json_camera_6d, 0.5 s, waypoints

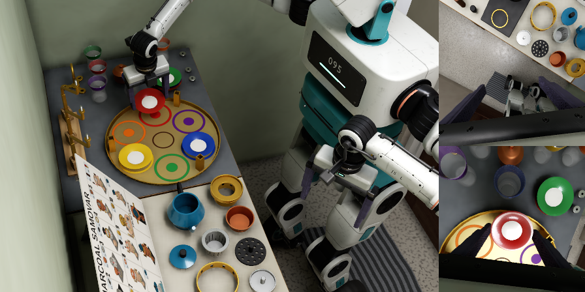R -222 -147 1802, -5 52 85, 89 -36 27, 99. L 261 143 1331, -5 65 76, -83 -45 32, 128. Base. Camera 1352, 5 -64 -76
{"right": {"position": [-0.222, -0.147, 1.802], "rotation": [-0.447, -0.774, 0.448, 0.894, -0.360, 0.268], "gripper": 0.099}, "left": {"position": [0.261, 0.143, 1.331], "rotation": [-0.552, 0.618, -0.560, -0.832, -0.449, 0.325], "gripper": 0.128}, "base": [0.000, 0.000, 0.000]}

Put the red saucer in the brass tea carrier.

{"right": {"position": [-0.205, -0.123, 1.813], "rotation": [-0.170, -0.758, 0.629, 0.984, -0.100, 0.146], "gripper": 0.091}, "left": {"position": [0.262, 0.143, 1.331], "rotation": [-0.552, 0.618, -0.560, -0.832, -0.449, 0.325], "gripper": 0.128}, "base": [0.000, 0.000, 0.000]}
